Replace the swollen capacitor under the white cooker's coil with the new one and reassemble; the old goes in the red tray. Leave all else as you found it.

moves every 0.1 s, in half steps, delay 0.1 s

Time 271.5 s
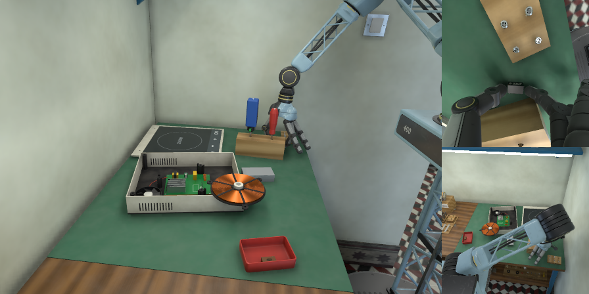C525 R564633546490599489578501438036t500470675i530625657m500529678r470615665e642474537

Rm500501501r500506495
Rt500495501
Rt500493501m500503501
R501502501t500492501m500504501r500505496
R501494501t500492502r500505496
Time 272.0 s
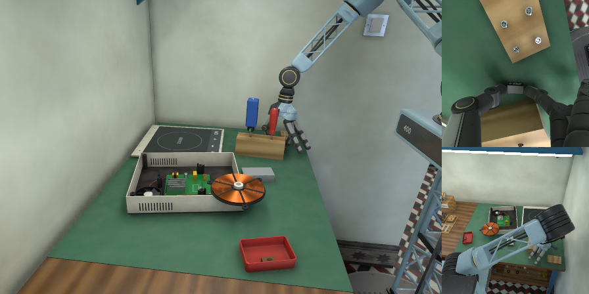C525 R565633547491599489578500438038t500468675i530625657m500529678r470619662e642474537

R500486500t500490502m500507501r500505496
R499480499500498500500t500497500m500503500r500504496
R499480499503490494500m500503500
R497484500505484490500
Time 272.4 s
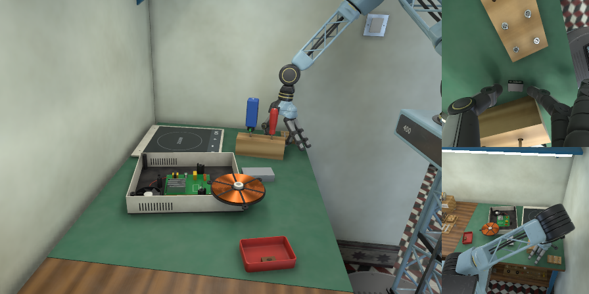C525 R565630547492599489580500440050t500461676i530625657m500535678r470623658e642472536

R497492500503488492500
hold
R500500500
hold
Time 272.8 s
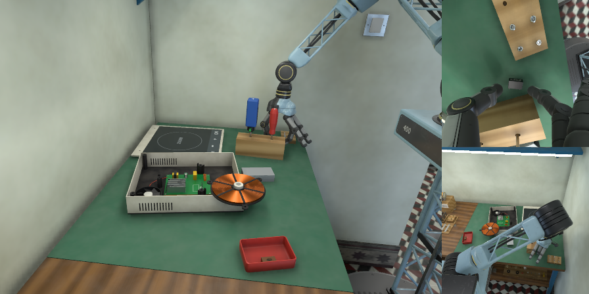C525 R564629547497599490583497445050t500462676i530625657m500536679r470624657e640471535

hold
hold
Rt500497501m500503501
Rt500484504m500516503
Rt500464505m500535504
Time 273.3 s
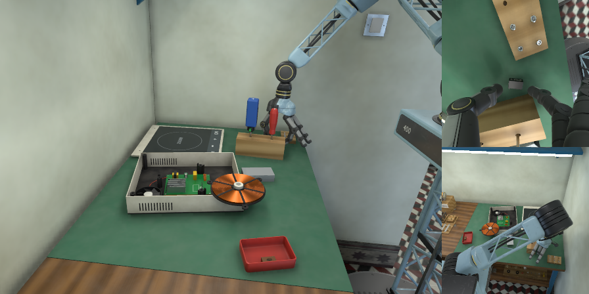C525 R564629547497599490583497445053t500461677i530625657m500537679r470625657e640471535

Rt500451500m500546500
Rt500457495m500539496
Rt500475494
hold
